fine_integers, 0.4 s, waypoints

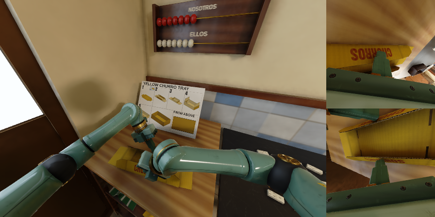R 473 100 805, 28 44 -85, -5 -88 -48, 0. L 574 87 806, -21 -47 -86, -9 -86 50, 0. Base. Camera 227 9 1244, 86 8 -51, 10 -100 0
47289,10035,80529,-26281,1614,-3632,0,57425,8731,80590,26112,-1936,-2442,0,0,0,0

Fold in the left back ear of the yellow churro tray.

44992,9242,83010,-26359,1810,-2877,34,61950,9954,80707,26359,-2052,-2120,3,18,-2,-1
